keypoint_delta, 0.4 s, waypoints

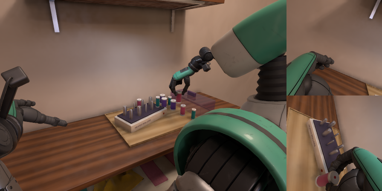R 180 283 796, 1 98 18, -100 -1 8, 20, tips 15 29 124, 24 63 126, 6 64 125, -9 41 57, -22 41 52. L -254 192 384, 26 48 84, 88 24 -41, 96, tips 15 12 123, 21 -106 124, 4 -106 125, -13 -107 122, -28 -104 102. Base. Camera 452, 0 35 94, 100 1 0

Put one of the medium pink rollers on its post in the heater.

R414470523481501499510500494t502513496i499492498m500495498r499501498l500501498 L500500499500499501500499501 B500500500
